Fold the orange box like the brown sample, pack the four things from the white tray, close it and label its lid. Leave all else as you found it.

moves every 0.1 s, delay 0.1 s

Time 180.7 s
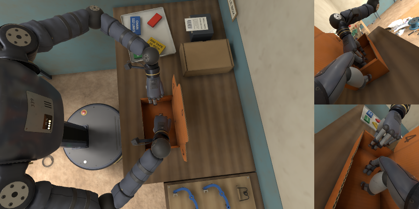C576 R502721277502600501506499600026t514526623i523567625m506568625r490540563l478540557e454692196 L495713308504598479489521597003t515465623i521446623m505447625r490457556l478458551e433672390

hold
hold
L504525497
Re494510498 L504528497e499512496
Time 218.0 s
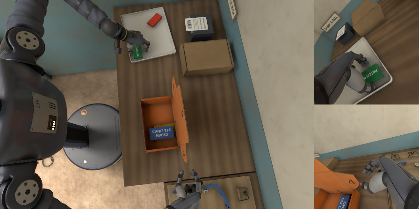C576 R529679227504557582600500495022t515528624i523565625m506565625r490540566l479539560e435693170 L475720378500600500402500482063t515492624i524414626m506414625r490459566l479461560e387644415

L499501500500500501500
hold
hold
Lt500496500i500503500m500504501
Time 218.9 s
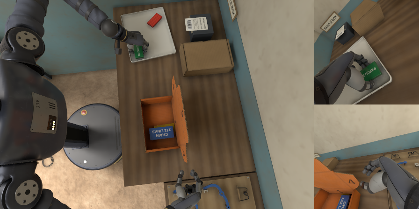C576 R528679227504557582600500495022t515528624i523565625m506565625r490540566l479539560e435693170 L475721378500600500402500482043t515483625i524425626m506425626r490459566l479461560e387644415

Lt500497499i500502499m500501499r500500499
Lt500493499i500504499m500504499r500500497l500500498
Lt501488498i499505499m500506499
Lr500500497l501500497
Lt501488498i499507499m500506499r500500497
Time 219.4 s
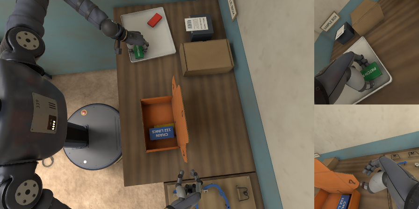C576 R528679227504557582600500495022t515528624i523565625m506565625r490540566l479539560e435693170 L475721378500600500402500482043t515483624i524425625m506426625r490459564l479460558e387644415

Lr500500497l501499498
Lr500500497l500500498
hold
Lr500500497l500500498
hold
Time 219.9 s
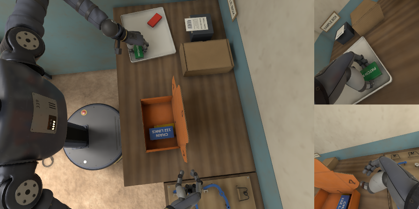C576 R528679227504557582600500495022t515528624i523565625m506565625r490540566l479539560e435693170 L475721378500600500402500482042t515482624i524426625m506426625r490460559l479460554e387644415

L500500501
L500489501r499499498l500499498
L500475500
L500464499500501500500
L501460496500503500500r500499499l500499499
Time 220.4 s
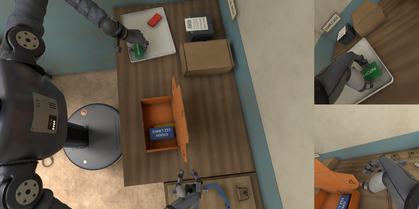C576 R529679228504557582600500495022t515528624i523565625m506565625r490540566l479539560e435693170 L475716378499600500402499482042t515482624i524426625m506426625r490459557l478459552e386642415

L505463489500508500500
L508471481500515500500
L510482476500518500500m500506498r500498499
L511490475500519500500
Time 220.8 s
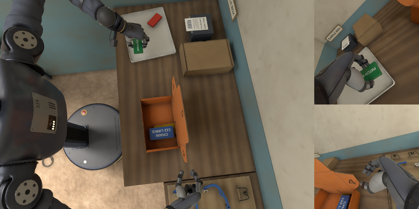C576 R528679227504557582600500495022t515528624i523565625m506565625r490540566l479539560e435693170 L477701374500600500400500494042t515482624i524426625m506426625r490458556l478458551e385639415

L511494475499520500500
L511496474499520500500e519509499
L511497474500520500500
L510497475500520500500
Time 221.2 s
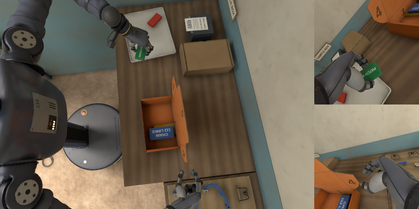C576 R529679227504557582600500495022t515528624i523565625m506565625r490540566l479539560e435693170 L481698363499600500403500523042t515483624i524426625m506426625r490457555l478458551e392644415

L510497474500519500500
L510497474500519500500
L511497473499520500500
L511497472499520500500
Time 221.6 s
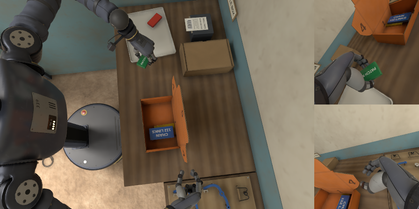C576 R529679227504557582600500495022t515528624i523565625m506565625r490540566l479539560e435693170 L486696351499600500415499553042t515483624i524426625m506426625r490457555l478458551e405650412

L511497470500519499500
L511497468500519499500
L511498464500520500500e536509485
L511499460500520500500
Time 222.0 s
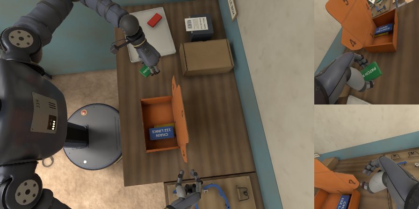C576 R529679227504557582600500495022t515528624i523565625m506565625r490540566l479539560e435693170 L491695339500600500431500573042t515483624i524426625m506426625r490457555l478458551e415654409

L512499455500519500500
L512500451500519500500
L512500447500518500500
L511501445499517500500
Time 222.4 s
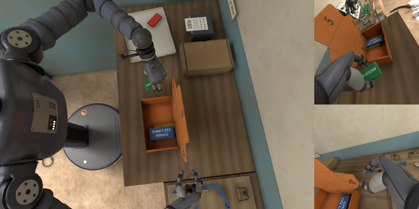C576 R529679227504557582600500495022t515528624i523565625m506565625r490540566l479539560e435693170 L496695320499600500455500589042t515483624i524426625m506426625r490457555l478458551e433658399

L511501445499516500500
L510501448500515499500e536501460
L508501456500512499500
L507500467500509499500
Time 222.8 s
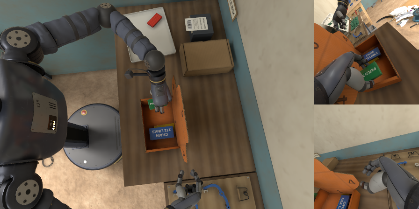C576 R529679227504557582600500495022t515528624i523565625m506565625r490540566l479539560e435693170 L501696297499600500478500598042t515483624i524426625m506426625r490457555l478458551e450661382

L504500482500505500500
L501500495499502500500
L499500501
hold
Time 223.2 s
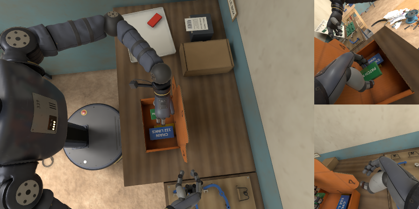C576 R529679227504557582600500495022t515528624i523565625m506565625r490540566l479539560e435693170 L503696288499600500487500599042t515483624i524426625m506426625r490457555l478458551e455661374

L500499500
hold
L500505500
L500515500
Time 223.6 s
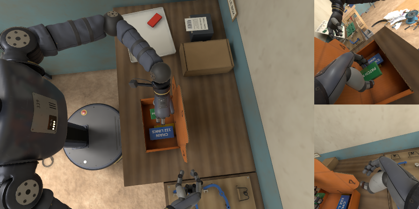C576 R529679227504557582600500495022t515528624i523565625m506565625r490540566l479539560e435693170 L502696288499600499487500599042t515483624i524426625m506426625r490457555l478458551e455661374

L499525500
L499531500
L500533500
L500533500
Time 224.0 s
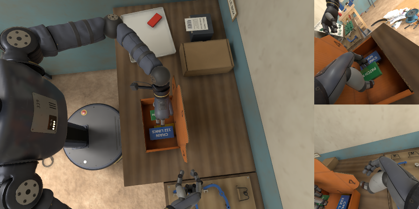C576 R529679227504557582600500495022t515528624i523565625m506565625r490540566l479539560e435693170 L502705288499600499487501599042t515483624i524426625m506426625r490457555l478458551e453666374

L499528500
L499521500
L500515500
L500513501
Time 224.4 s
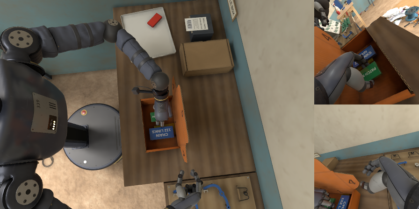C576 R529679227504557582600500495022t515528624i523565625m506565625r490540566l479539560e435693170 L502717288499600499487501599042t515483624i524426625m506426625r490457555l478458551e451672373

L500510501e500500500
Le501498500
hold
L500501500501500500500
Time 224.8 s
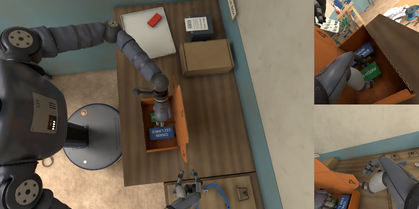C576 R528679227504557582600500495022t515528624i523565625m506565625r490540566l479539560e435693170 L502721288500600499487501599042t515483624i523426625m506426625r490457555l478458551e451672373

hold
hold
Lt500494500i500503500m500503500
Lt500499500i500501500m499500500
